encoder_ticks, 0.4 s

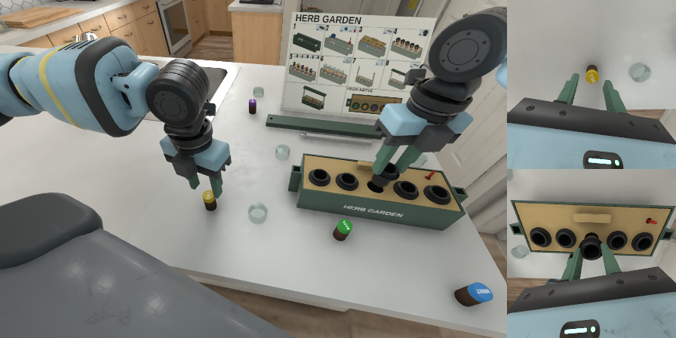R joints 128 20 -96 83 104 -90 33, 538 -75 1046, 0 2 -100, 50 -87 -2, 34. L joints 124 60 -96 130 96 -89 71, 381 245 987, 1 -1 -100, 2 -100 1, 46. Torso joints 432. Base. Head 26 47. Camera 172 35 1342, 61 30 -73, 43 -90 0
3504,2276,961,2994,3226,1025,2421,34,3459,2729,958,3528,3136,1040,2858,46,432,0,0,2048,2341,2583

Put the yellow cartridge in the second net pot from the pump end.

3494,2276,938,3007,3216,1051,2428,25,3448,2727,952,3531,3122,1049,2862,52,432,0,0,2048,2339,2582
